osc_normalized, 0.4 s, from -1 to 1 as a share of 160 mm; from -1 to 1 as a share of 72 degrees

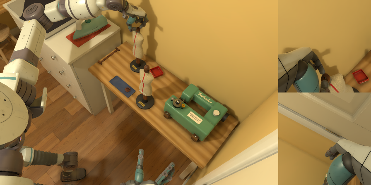R 641 -81 1022, 50 86 12, 86 -50 1, 119, tips 21 -14 152, 30 130 154, 6 130 155. L 637 660 1101, 1 1 -100, -90 -43 -1, 11, tips 24 -36 133, 27 -77 136, 8 -56 79. Base. Camera 544 -291 1930, 6 52 -85, 99 -10 0

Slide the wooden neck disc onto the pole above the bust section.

[0.000, 0.000, 0.000, 0.000, 0.000, 0.000, -1.00, 0.000, 0.000, 0.000, 0.000, 0.000, 0.000, 0.000, 0.000, 0.000, 0.001, -0.005, -0.035, 0.000, -0.007, 0.000, 1.00, 0.000, 0.000, 0.000, 0.000, 0.000, 0.000, 0.000, 0.000, 0.000, 0.000, 0.000, 0.000]
